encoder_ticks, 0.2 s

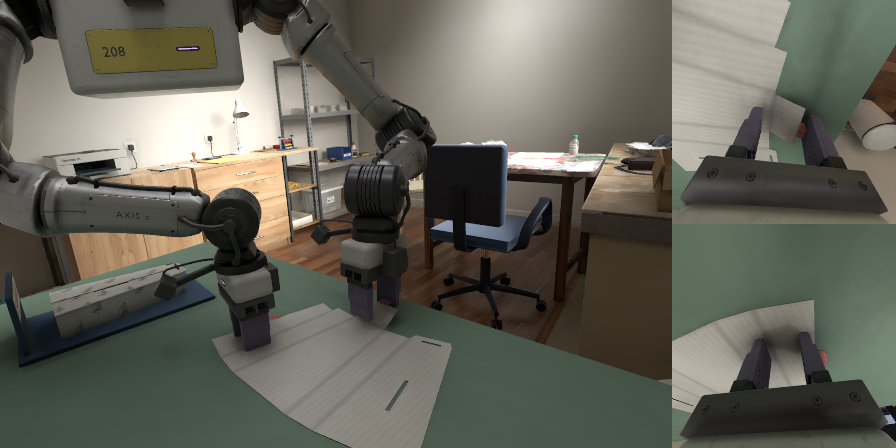R joints 46 2 -92 79 47 -79 -23, 376 93 13, 0 0 -100, -97 -25 0, 37. L joints 10 41 -36 104 41 -83 64, 393 281 28, 3 -6 -100, -47 88 -7, 50. Torso joints 473. Base. Camera 918 95 316, -93 24 -27, 27 96 -8
2571,2072,996,2944,2581,1150,1791,37,2161,2517,1633,3229,2511,1105,2781,50,473,0,0,2048

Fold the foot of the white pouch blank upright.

2567,2071,993,2939,2579,1156,1786,37,2157,2523,1647,3250,2527,1114,2782,50,473,0,0,2048
